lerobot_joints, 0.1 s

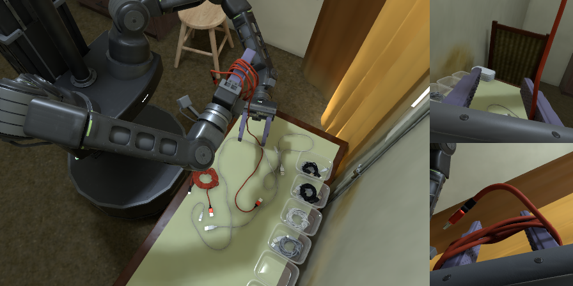R joints 6 36 19 98 77 70 -29, 515 120 508, -7 99 14, 19 -13 97, 59. L joints 56 67 43 93 38 54 44, 577 92 236, 29 -96 0, -96 -29 1, 62. Torso joints 371. Camera 719 -361 1045, -25 41 -87, 86 52 0
{"right_j1.pos": 5.7, "right_j2.pos": 36.4, "right_j3.pos": 19.0, "right_j4.pos": 97.8, "right_j5.pos": 76.5, "right_j6.pos": 70.2, "right_j7.pos": -28.8, "right_grip.pos": 53, "left_j1.pos": 56.0, "left_j2.pos": 67.1, "left_j3.pos": 43.3, "left_j4.pos": 92.5, "left_j5.pos": 37.6, "left_j6.pos": 53.9, "left_j7.pos": 43.8, "left_grip.pos": 56, "t1.pos": 370.6}

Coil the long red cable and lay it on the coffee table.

{"right_j1.pos": 5.7, "right_j2.pos": 36.3, "right_j3.pos": 19.0, "right_j4.pos": 97.8, "right_j5.pos": 76.5, "right_j6.pos": 70.2, "right_j7.pos": -28.7, "right_grip.pos": 54, "left_j1.pos": 55.8, "left_j2.pos": 68.2, "left_j3.pos": 42.3, "left_j4.pos": 91.7, "left_j5.pos": 37.2, "left_j6.pos": 54.1, "left_j7.pos": 43.0, "left_grip.pos": 56, "t1.pos": 370.1}
